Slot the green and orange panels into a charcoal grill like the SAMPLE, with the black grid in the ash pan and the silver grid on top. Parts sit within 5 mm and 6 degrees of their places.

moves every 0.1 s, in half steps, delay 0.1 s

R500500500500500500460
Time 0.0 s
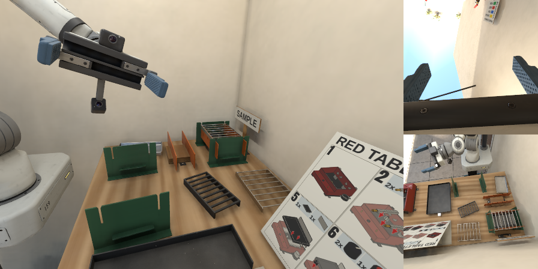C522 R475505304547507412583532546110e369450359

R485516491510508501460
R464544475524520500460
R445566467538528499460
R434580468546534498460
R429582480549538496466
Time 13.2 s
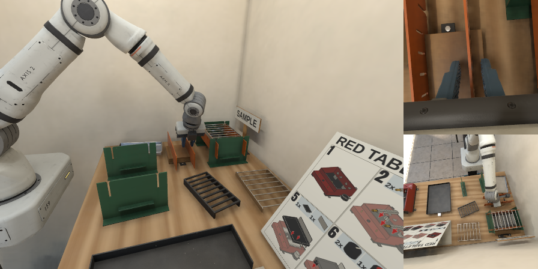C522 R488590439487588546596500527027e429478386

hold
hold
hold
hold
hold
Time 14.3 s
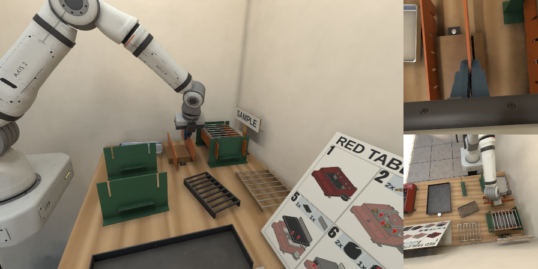C522 R487578436487588545596500527003e425474383

R475414436500498500500
R468424425500496500500
R463438415500496500500
R462456406500494500500
R458472400
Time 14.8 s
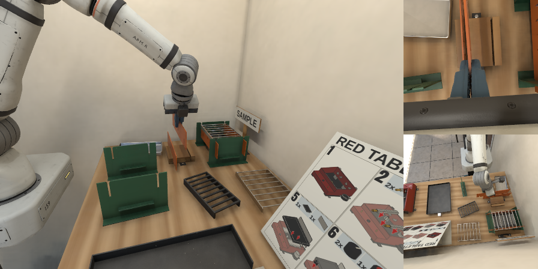C522 R480559418486588545596500529003e410462372

R457486396500494502500
R457496394
R456502398498494500500
R460508404
R468516425500496502500
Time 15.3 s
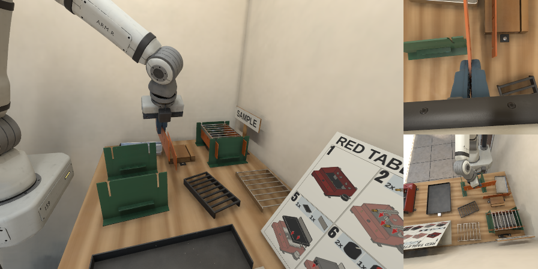C522 R469557391484588545594500534003e399456362

R478520448500498502500
R488516473
hold
hold
hold
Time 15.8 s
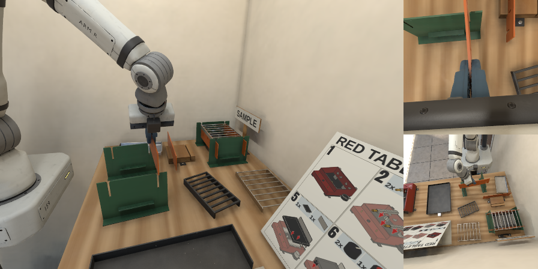C522 R465560382483588544594500534003e397456359

R502510500
R502522498500500498500
R500530498
R500532500
R498534500
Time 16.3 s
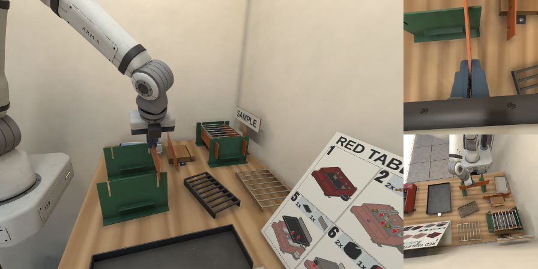C522 R465565382484588544594500535003e399456358

R500534500
R500534500
R500534500
R500534500
R500532500
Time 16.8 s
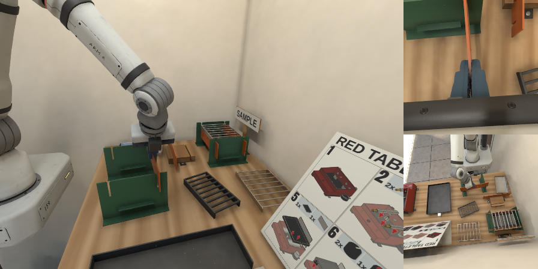C522 R465574382484588544594500535003e405459358

R500530500
R500526500
R500522498
R500516500
R500508500
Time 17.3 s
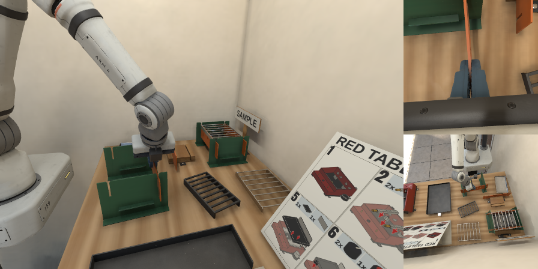C522 R465581382484588544594500535003e410461358

hold
hold
R500500500
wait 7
R500500500500500500513
hold
hold
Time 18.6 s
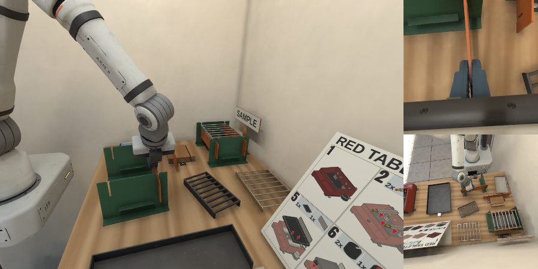C522 R465582382484588544594500535009e411461358

hold
R500494498
R503478492
R503458492500504500500
R496442504498518500500
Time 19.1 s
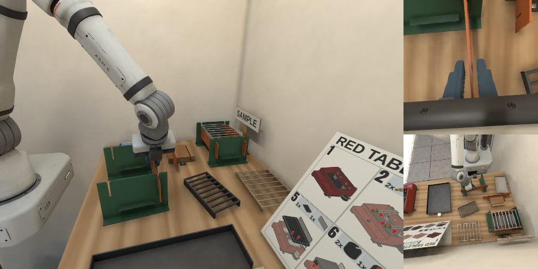C522 R465579381484588544594500534016e410461358

R486436523494534499500
R476446546492548499500
R469460562492560499500
R464474567492564499500
R464482567492566501500
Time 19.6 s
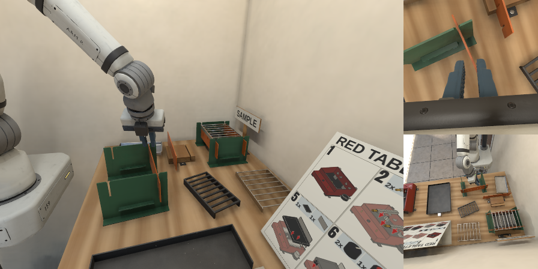C522 R460566391502591542600500496016e390453361

R464488565492566503500
R465492563492564503500
R465496559494560503500
R467500555494558505500
R469510554496556506500
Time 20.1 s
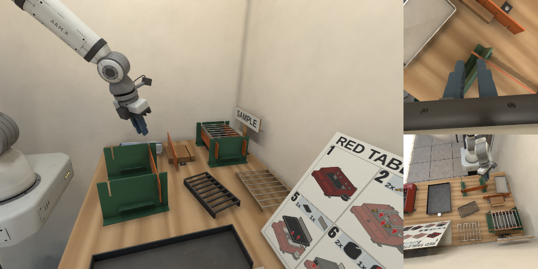C522 R451563407520594528582500443016e372450363

R467520553496556506500
R465532553498556506500
R465552555497556508500
R467572553497554508500
R470588548498548506500
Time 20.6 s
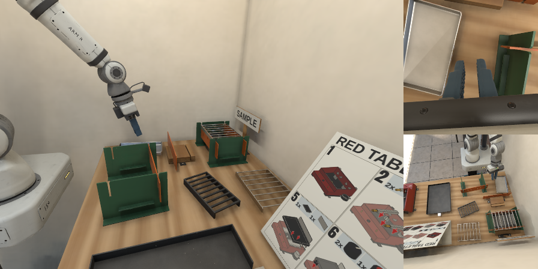C522 R442572422525596513545500411016e375451368

R475590538499542506500
R480576528502532504500
R486554521502522502500
R491528509502512502500
hold
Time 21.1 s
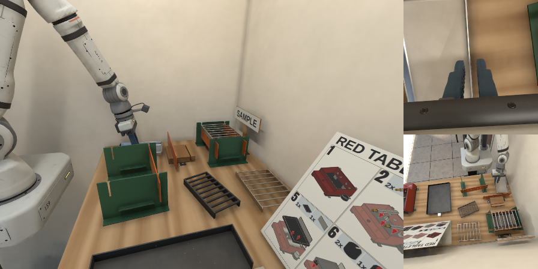C522 R436591430524597504517500402016e388457387

hold
hold
R502510500
R504520500
R504524500
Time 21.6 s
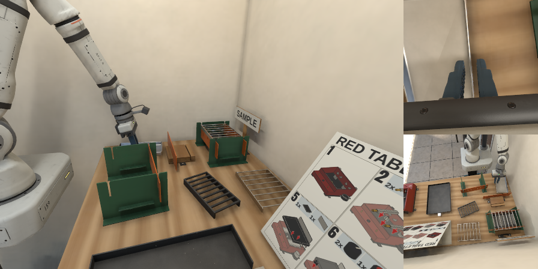C522 R437593430523597505516501401016e389457388

R504522500
R502520500
R502520502
hold
hold
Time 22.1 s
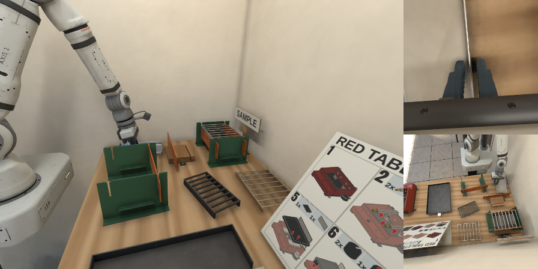C522 R437599430523597505517501401016e393460392

R500500500
R500500500500500500485
hold
hold
hold
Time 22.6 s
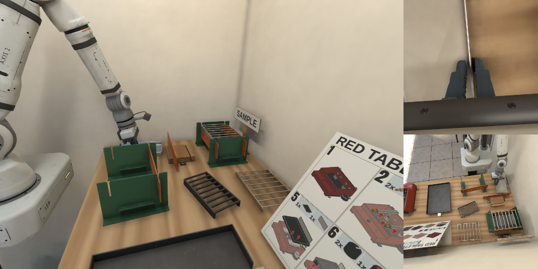C522 R438599430523597505517501401007e393460393

hold
hold
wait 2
R500478500
R500454498
R496428496
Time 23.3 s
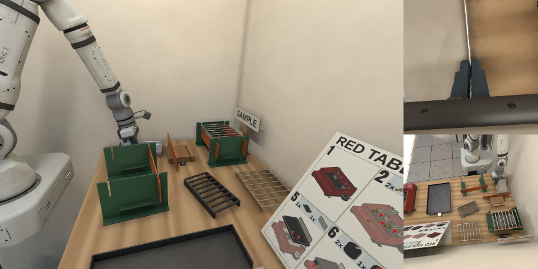C522 R438596430523597504517500401003e392460392

R491412491
R481406484
R474408476
R470412471
R472418472
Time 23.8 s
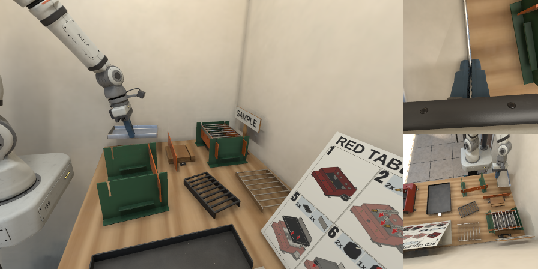C522 R433574426523597505517501401003e378452375

R476434476
R482452480
R491474489
hold
hold
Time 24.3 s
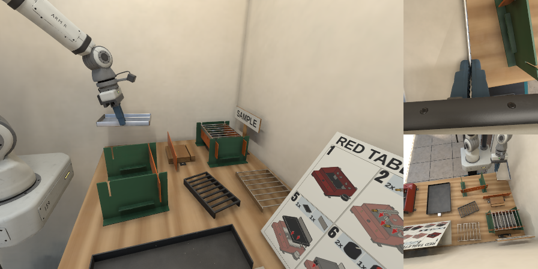C522 R429561421523597504517501401003e365450361

R500498502
hold
R500506500e498510498
R500524500e498526498
R500542500e500540500
R500550500e502544502
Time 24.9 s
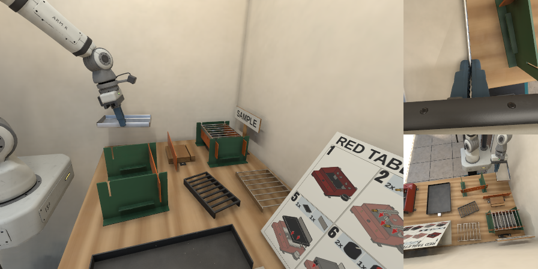C522 R429564422523597504517500401003e365452361

R500550500e502544502
R500544500e500544500
R498532500e495544494
R498514500e493530491
Re495512494
